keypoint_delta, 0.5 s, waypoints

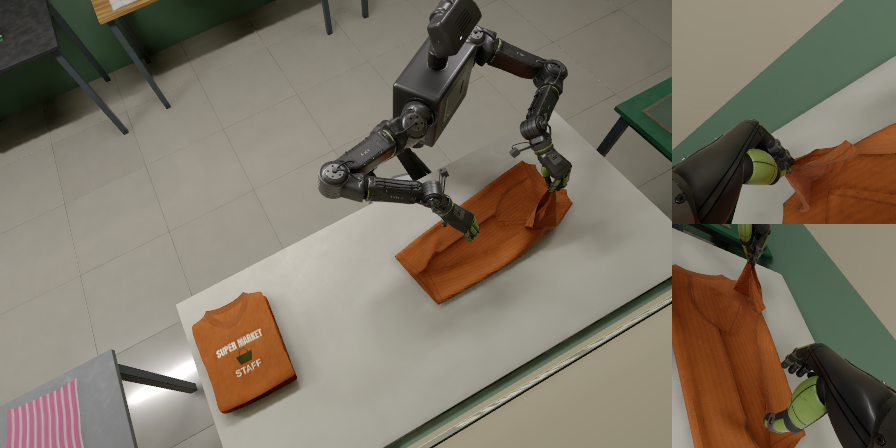R 258 1281 613, -2 100 0, 95 2 -31, 70, tips 15 4 125, 21 90 125, 4 89 126, -12 90 121, -28 91 108. L 585 1282 741, 16 95 -25, -55 30 78, 0, tips 12 -43 125, 21 -49 125, 3 -51 125, -12 -47 122, -28 -49 109. Base. Camera 1479, -10 89 45, 99 12 0

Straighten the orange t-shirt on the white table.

R500500501504499497495499500t500500500i500500500m500500500r500500500l500500500 L415636618534476449531466453t507467483i498518491m501510495r500500500l500500500 B500500500
